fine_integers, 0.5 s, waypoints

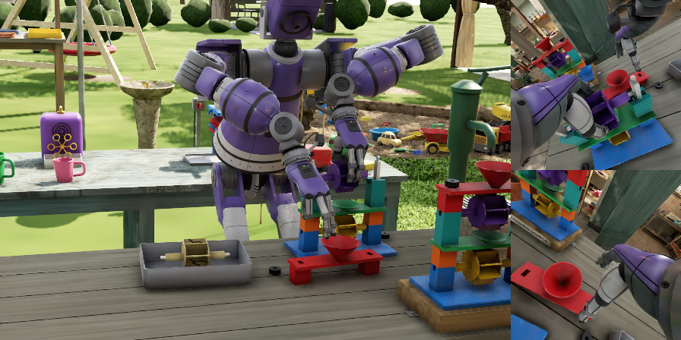R 685 -132 142, -1 10 -100, 100 7 0, 96, tips 15 -13 123, 24 106 124, 6 106 125, -10 40 66. L 513 12 201, 1 -7 -100, -100 -8 0, 55, tips 17 -12 124, 23 -86 125, 6 -79 124, -10 -43 56. Base. Camera 2097 -772 665, -91 32 -25, 32 95 4
68543,-13214,14211,-20939,-22407,-1044,9600,1546,-1268,12287,2398,10617,12394,631,10637,12508,-990,4027,6579,51350,1231,20060,22667,-20994,837,5511,1660,-1229,12424,2328,-8609,12492,581,-7871,12407,-985,-4277,5568,0,0,0

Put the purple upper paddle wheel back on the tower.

68541,-13218,14209,-20938,-22405,-1042,9600,1556,-1275,12288,2392,10619,12394,623,10603,12482,-997,4076,6543,51345,1696,19300,22354,-21458,715,4041,1660,-3229,12224,2234,-7360,12476,646,-7512,12409,-983,-4281,5561,-1,-8,1
